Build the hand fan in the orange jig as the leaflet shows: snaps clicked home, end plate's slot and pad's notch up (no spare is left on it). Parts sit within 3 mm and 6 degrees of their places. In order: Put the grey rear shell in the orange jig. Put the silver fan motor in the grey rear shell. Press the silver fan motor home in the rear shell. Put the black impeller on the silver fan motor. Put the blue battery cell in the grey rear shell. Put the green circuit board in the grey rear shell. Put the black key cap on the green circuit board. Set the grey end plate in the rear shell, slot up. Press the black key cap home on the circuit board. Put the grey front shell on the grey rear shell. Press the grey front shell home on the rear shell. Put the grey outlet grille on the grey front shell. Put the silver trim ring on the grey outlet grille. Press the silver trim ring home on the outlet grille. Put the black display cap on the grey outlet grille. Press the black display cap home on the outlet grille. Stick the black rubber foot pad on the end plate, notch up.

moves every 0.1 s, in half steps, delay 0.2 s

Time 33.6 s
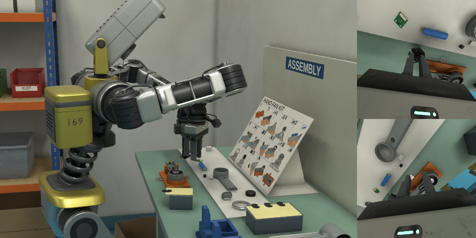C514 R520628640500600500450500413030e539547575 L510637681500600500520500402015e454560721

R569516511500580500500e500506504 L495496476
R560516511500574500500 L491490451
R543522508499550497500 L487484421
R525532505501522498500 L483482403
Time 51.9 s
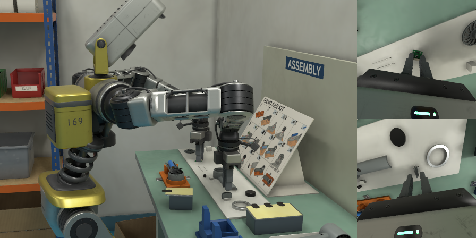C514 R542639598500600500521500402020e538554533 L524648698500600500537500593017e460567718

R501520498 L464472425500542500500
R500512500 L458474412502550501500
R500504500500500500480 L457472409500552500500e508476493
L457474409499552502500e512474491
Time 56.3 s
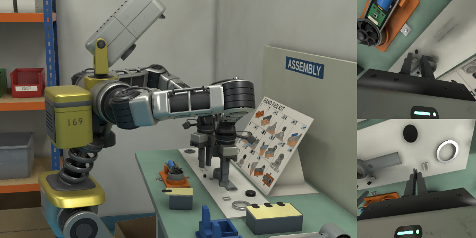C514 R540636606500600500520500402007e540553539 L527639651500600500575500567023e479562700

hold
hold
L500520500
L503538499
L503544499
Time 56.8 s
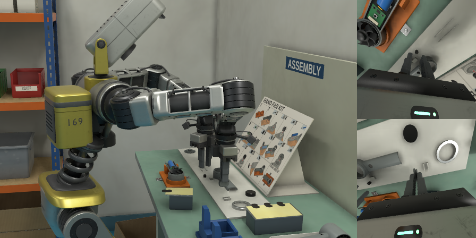C514 R540636606500600500520500402007e540553539 L527639651500600500575500566023e479562700

L500536500
L500522500
hold
L500500500
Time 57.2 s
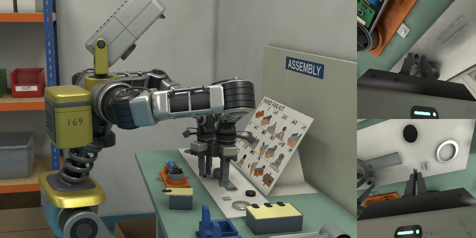C514 R540636606500600500520500402007e540553539 L527647651500600500575500566023e480567699

L500500500500500500477
hold
L500500500
hold
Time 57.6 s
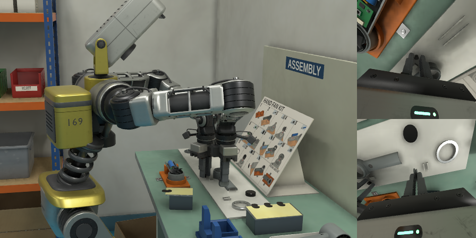C514 R540635606500600500520500402007e540553539 L527648651500600500575500566010e480568699

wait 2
L497478501
L489458499500502500500
L459444495500520500500
L431442491500538500500
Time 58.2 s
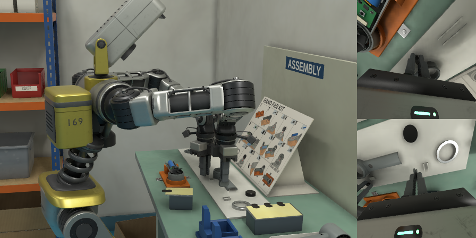C514 R540636606500600500520500402007e540553539 L527645651500600500575500566010e480567699

L415444492500548500500e463454537
Re500494500 L412450490499548502500e464458532
L415470489501546503500
R500500500 L425490490502540501500
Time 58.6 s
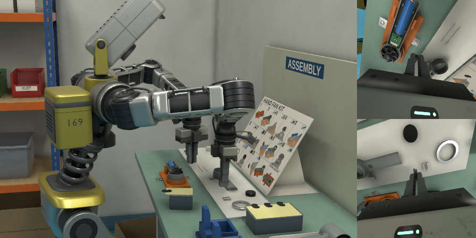C514 R540636606500600500520500402007e540553539 L512633649501600500590499543010e474558706

L448518494499526502500
L477532496499512502500
L494526499
hold
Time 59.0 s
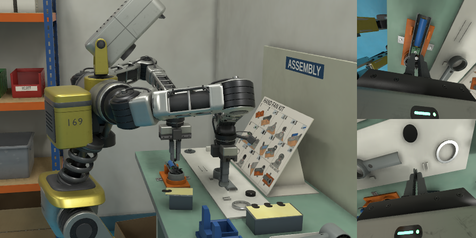C514 R540636605500600500520500402007e540552539 L499633648500600500598500521010e469555710

hold
hold
L500500500
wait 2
L500508500500502500500
L500514500
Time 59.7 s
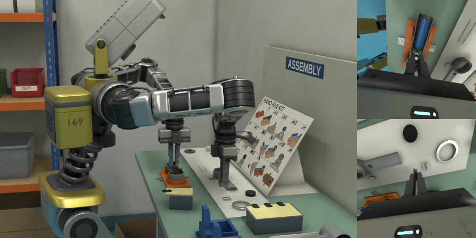C514 R540636605500600500520500402007e540552539 L499635648500600500598500520010e470557710

L500516500
L500512500
hold
hold
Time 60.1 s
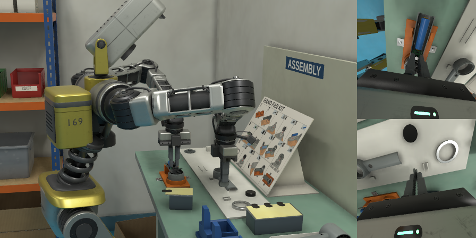C514 R540636605500600500520500402007e540552539 L499637648500600500598500519010e470559710

L500502500500500500510
L500502500500500500508
hold
hold
L500498500
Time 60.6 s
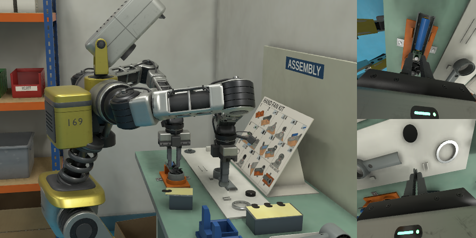C514 R540636605500600500520500402007e540552539 L499638648500600500598500519019e470559710

L500490500
L500482500
L500486500
hold
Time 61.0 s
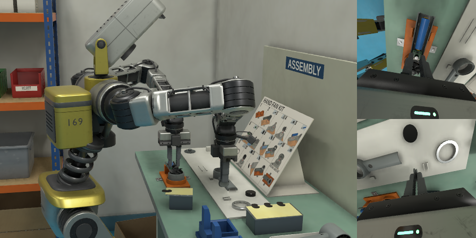C514 R540636605500600500520500402007e540552539 L499636648500600500598500519018e470559710

hold
L500500500500500500483
hold
hold
hold
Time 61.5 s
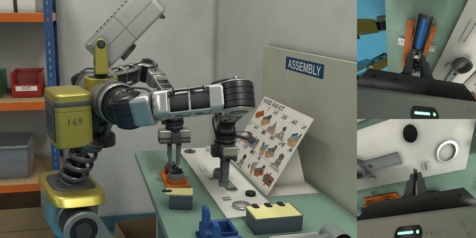C514 R540636605500600500520500402007e540552539 L499635648500600500598500519006e470558710

L500502500
L500510500
L500518500
L500522500
L500530500
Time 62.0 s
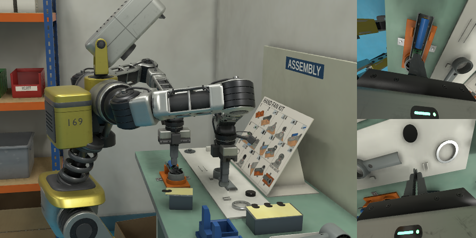C514 R540636605500600500520500402007e540552539 L499636648500600500598500519000e470558710

hold
L499530502
hold
hold
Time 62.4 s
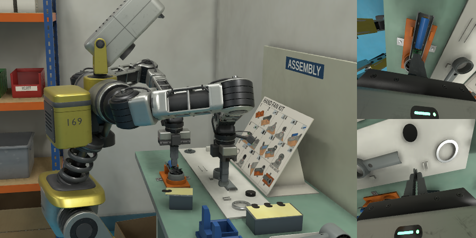C514 R540635605500600500520500402007e540552539 L499636647501600500598499519000e470559710

L499506502
R501500503 L500486509499502502528
R488496516 L506478542500514500500
R472490537 L515478579500528500500e447480541
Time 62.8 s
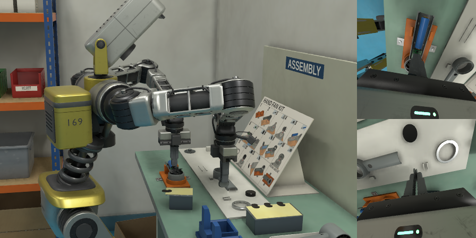C514 R540636605500600500520500402007e540553539 L499636648500600500598500519000e470559710

R452488565 L520492607500538500500e435490546
R438486587 L522504620500542500500e432500544
R430484596 L522514625500544500500
R428482600 L522516625500546500500
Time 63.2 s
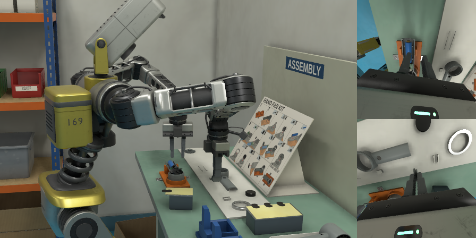C514 R533634616500600500520500402007e541551547 L502633665500600500600500498028e460556717

R426482599 L523518623501548498500
R427484597e475494610 L523518623501548498500
R429484598e466492605 L525518624503546499500
R428484600 L525518624502546501500
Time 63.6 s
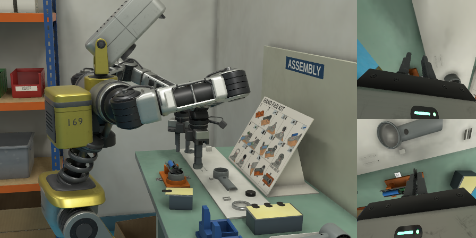C514 R518630637500600499520499402007e540550570 L507637692500600499594500465028e448559724

R428488600 L523520623500546500500
R430494596 L521518617501544498500
R440502583 L517514592501534498500
R453510563 L511508561502524501500
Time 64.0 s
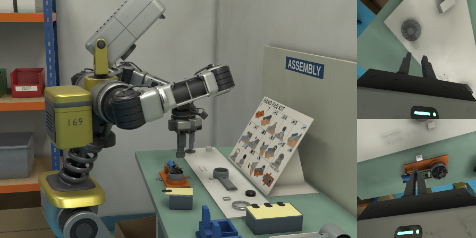C514 R503627659500600500520500402007e532550593 L513641719500600499577500436028e445563726

R473524535 L507504529503514499500
R490536513 L502502508
R499526502
R500510500 L503500499500500500500
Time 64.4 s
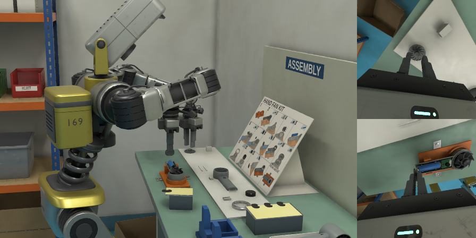C514 R494631670500600500520500402007e523554607 L515643730500600500567500425028e446565725

hold
hold
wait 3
R501508498 L498510499
R501516498 L498520499
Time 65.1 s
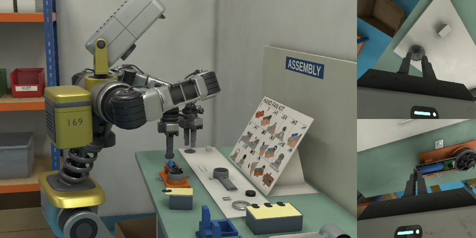C514 R494633670500600500520500402007e523556607 L515643730500600500567500425028e446565725

R501518498 L500524500e508506498
R501514498 L502520501e511504497
R500512500 L500512500
R500516500
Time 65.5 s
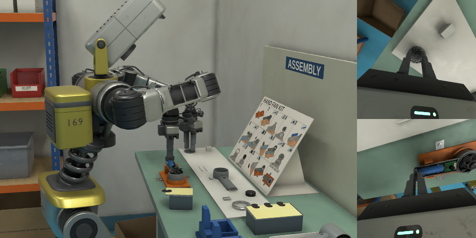C514 R495636670500600500520500402007e523557607 L515646730500600500567500425028e447567725

L500502500
L500502500500500500481
hold
hold
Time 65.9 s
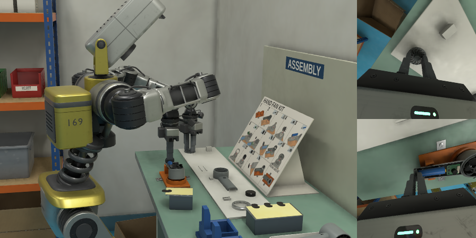C514 R494638670500600500521500402007e523559608 L515648730500600500567500425025e447567725

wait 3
R501502498500500500510
hold
hold
R500500500
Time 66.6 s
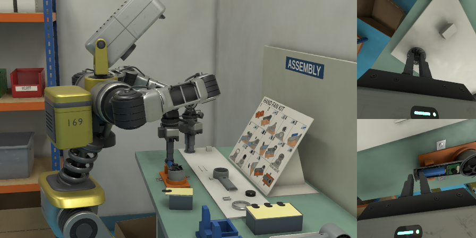C514 R495638670500600500521500402017e523559608 L515648730500600500567500425014e447567725

R501490498500500500540
R504470497500500500540
R520464493500518500525
R541480484500550500500
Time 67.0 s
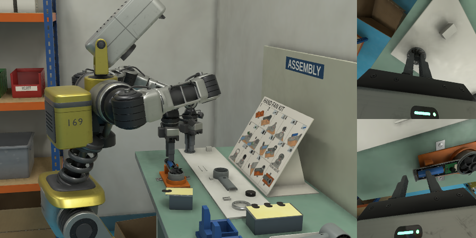C514 R495636670500600500521500402057e523558607 L515648730500600500567500425014e447567725

R561496477499572502500e525484468
R572502474499578502500
R572504474500578500500 L499490497
R567506475500578500500 L499472490500502500500
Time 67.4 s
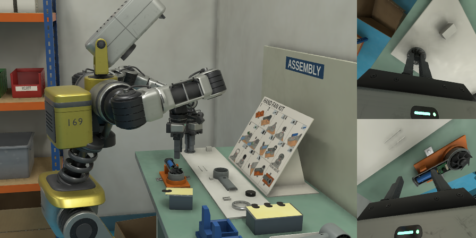C514 R504633666500600500482500402072e527554602 L515647730500600500567500425014e447567725

R564508476500580500500 L493462467500512500500
R567512475498580499500 L487472429500526500500
R567514474500578500500 L480484401499536502500
R567514474500578500500 L477486393499538502500
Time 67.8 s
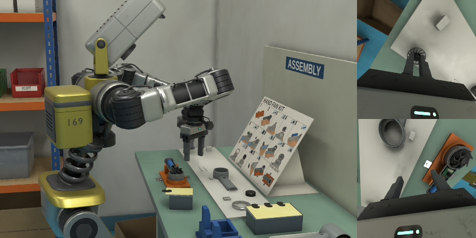C514 R519634660500600500431500428072e532553595 L514642725500600500562500421014e446564726

R569514475500578500500e512496475 L478486392500538500500
R569514475500578500500 L480486393500538500500
R560510479500570500500 L480488404499534502500
R546510482500554500500 L485490428499526502500e518486492
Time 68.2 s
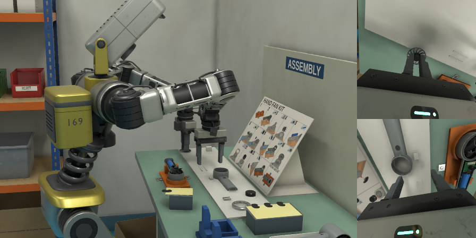C514 R534637654500600500402500478072e535553589 L509639702500600500537500407014e444562726

R529506489500534500500 L490494456500516500500
R512502495500514500500 L496498479498508499500
hold
R500500500498500499500
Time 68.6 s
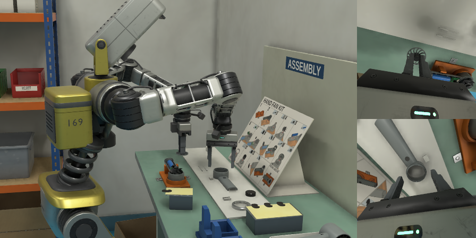C514 R542639651500600500401500513072e537554585 L506637688500600501521501402014e448559724

hold
hold
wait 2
R499512502
R499526502
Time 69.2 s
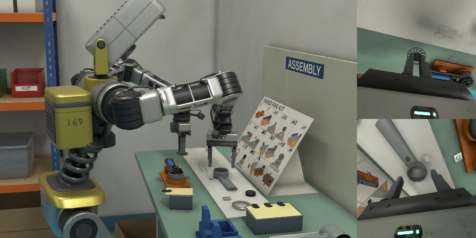C514 R542639651500600500401500514072e537554585 L506637688500600500521500402014e448559724

R500532500
R500528500
R500518500
R500506500
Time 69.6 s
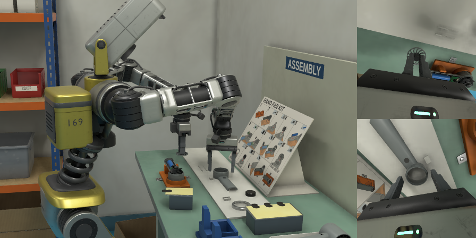C514 R542644651500600499401500513072e537557586 L506637688500600500521500402014e448559724

hold
R500498500502500501481
hold
R500500500500500500500
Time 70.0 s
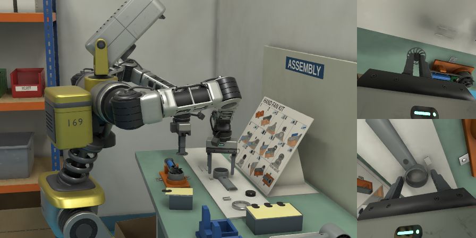C514 R542645651500600500401500513072e537558587 L506637688500600500521500402014e448559724

R500500500500500500494
hold
hold
hold
R496480500500498500500
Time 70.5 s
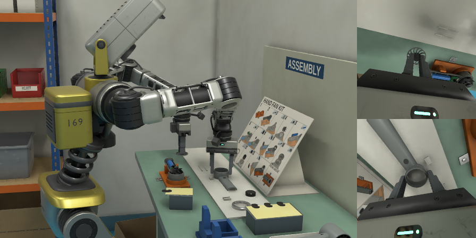C514 R542645651500600500401500513055e537558586 L506637688500600500521500402014e448559724

R490464497500490500500
R485466494500462500500
R478480490500434500500
R474484490500420500500
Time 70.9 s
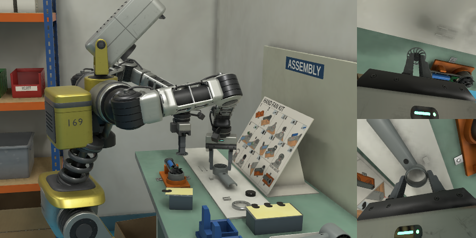C514 R541640651500600500400500507055e537556585 L506637688500600500521500402014e448559724

R470484488498418499500e502486488
R470486488500418500500e502486488
R470486488500418500500
R470486488500418500500 L500500500
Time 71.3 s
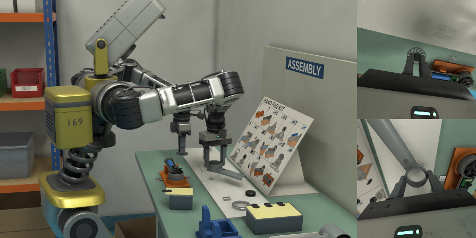C514 R535637648500600500413500451055e538553582 L506637688500600500521500402014e448559724

R470484488500418500500
R472486489500418500500
R474488490500418500500
R470486488500418500500e500492496
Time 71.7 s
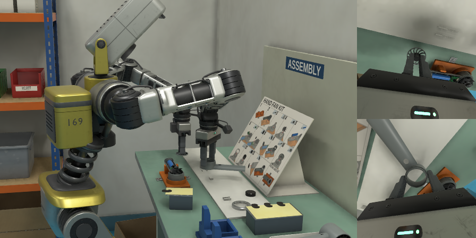C514 R529634646500600500457500410055e538552580 L506637688500600500521500402014e448559724

R467484486500420500500e499486493
R470486488500430500500
R475488491500438500500
R475490491500434500500
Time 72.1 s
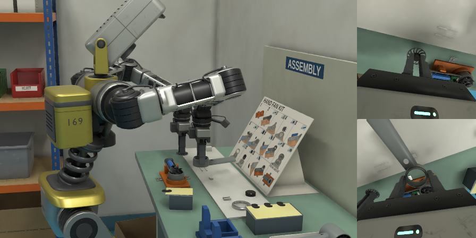C514 R522631643500600500515500401055e539550578 L506637688500600500521500402014e448559724

R472490489500424500500
R470492488500418500500
R470494488500418500500
R468498487500418500500e498498503
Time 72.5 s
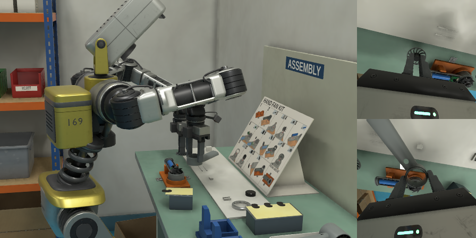C514 R516628641500600500563500422055e539550577 L506637688500600500521500402014e448559724

R470498488500420500500e498496503
R475498491500434500500
R483500493500452500500
R490500497500474500500
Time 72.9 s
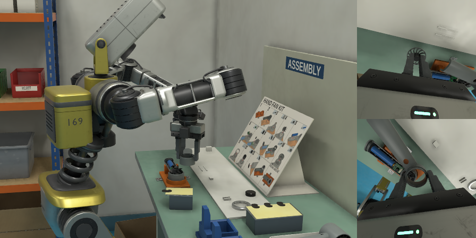C514 R510628639500600500595500470055e539550576 L506637688500600500521500402014e448559724

hold
hold
hold
hold
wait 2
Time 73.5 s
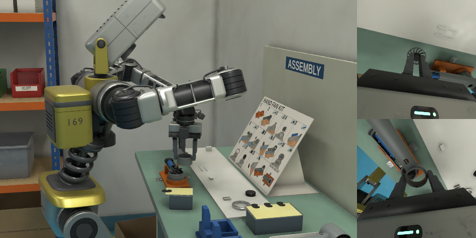C514 R508628638500600500599500486055e539550577 L506637688500600500521500402014e448559724

R486508497500498500500
R472514493
R464520494500498500500
R468524496
R479526497500498500500
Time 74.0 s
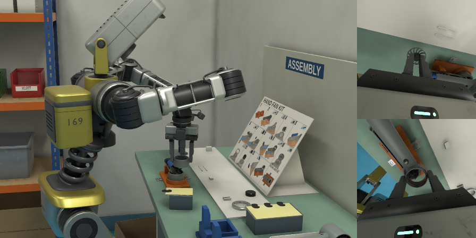C514 R505630637500600500599500487055e539551578 L506637688500600500521500402014e448559724

R492524498
R498520499
R500514500
hold
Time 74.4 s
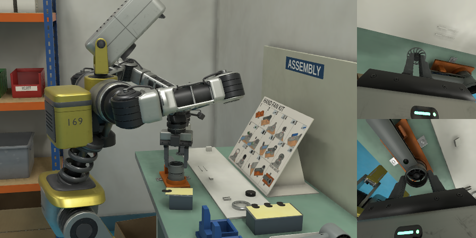C514 R501635637500600500599500488056e538553581 L506637688500600500521500402014e448559724

hold
hold
R502504501500500500510
hold
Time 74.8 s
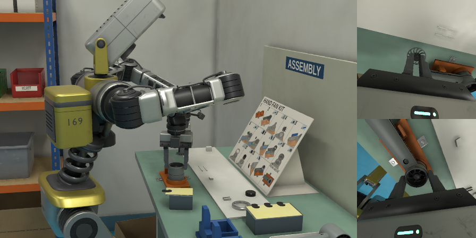C514 R501636637500600500599500488057e538554581 L506637688500600500521500402014e448559724

hold
hold
R500496500
R500488500
R500480500
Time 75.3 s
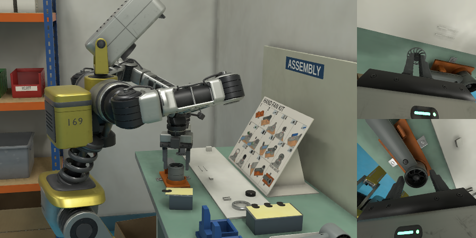C514 R501636637500600500599500488067e538555581 L506637688500600500521500402014e448559724

R500478500
R500484500
hold
hold
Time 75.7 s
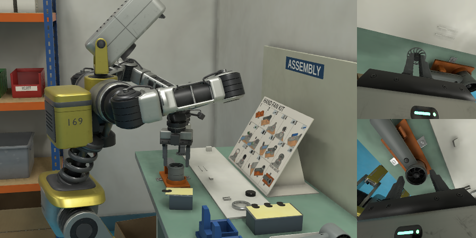C514 R501633637500600500599500488067e538553581 L506637688500600500521500402014e448559724

R500500500500500500477
hold
hold
hold
